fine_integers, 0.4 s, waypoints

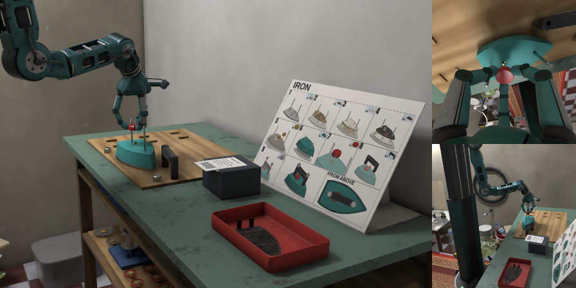R 381 218 119, 0 0 -100, -59 -81 0, 29, tips 0 -21 151, 20 11 151, -21 12 152. Base. Camera 238 -1181 440, 26 93 -26, 96 -27 1
38051,21802,11867,29817,-9770,-49,2893,0,-2095,15146,1959,1131,15143,-2142,1236,15173,0,0,0

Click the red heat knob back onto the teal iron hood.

38253,22005,9378,29819,-9766,-46,1399,0,193,13920,-1041,-319,13244,958,-464,13124,-1,-1,-2
